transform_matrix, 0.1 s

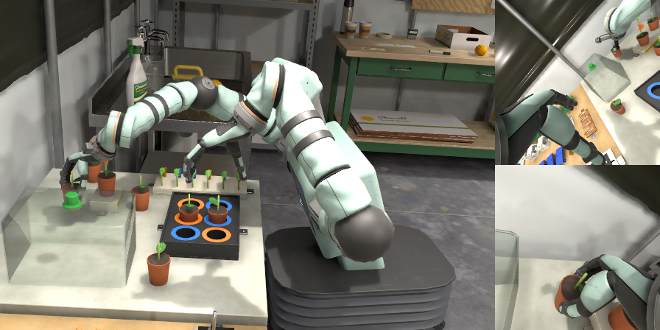R 725 1 99, 25 24 -94, 69 -73 0, 41, tips 13 10 105, 18 63 105, 3 63 105. L 410 305 277, 0 0 -100, -100 0 0, 81, tips 13 10 103, 18 -89 104, 3 -90 105. Base. Camera 496 1231 704, -14 -91 -40, -99 12 7
right matrix: 0.681 0.688 0.251 0.725 0.645 -0.726 0.239 0.001 0.346 -0.001 -0.938 0.099; gripper: 0.041; thumb: 0.013 0.010 0.105; index: 0.018 0.063 0.105; middle: 0.003 0.063 0.105
left matrix: 0.001 -1.000 -0.002 0.410 -1.000 -0.001 -0.003 0.305 0.003 0.002 -1.000 0.277; gripper: 0.081; thumb: 0.013 0.010 0.103; index: 0.018 -0.089 0.104; middle: 0.003 -0.090 0.105
base: 0.000 0.000 0.000

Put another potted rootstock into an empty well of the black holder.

right matrix: 0.610 0.760 0.224 0.700 0.713 -0.650 0.263 0.010 0.345 -0.001 -0.939 0.121; gripper: 0.026; thumb: 0.013 0.022 0.104; index: 0.018 0.056 0.104; middle: 0.003 0.058 0.104
left matrix: 0.001 -1.000 -0.001 0.409 -1.000 -0.001 -0.001 0.305 0.001 0.001 -1.000 0.277
